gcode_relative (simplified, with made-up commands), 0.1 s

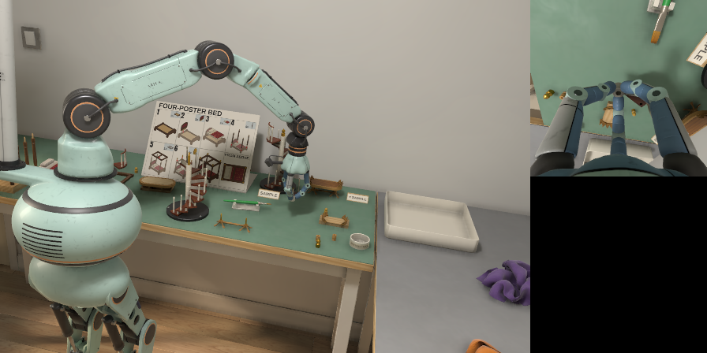R 351 -520 91, 0 0 -100, 99 -17 0, 11, tips 0 -13 146, 11 6 146, -13 7 146. Base. Camera -1159 -765 795, 90 20 -39, 26 -96 8

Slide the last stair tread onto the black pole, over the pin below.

G91 G1 X0.1 Y0.0 Z1.9 A0.0 B0.0 C0.0 S0.0
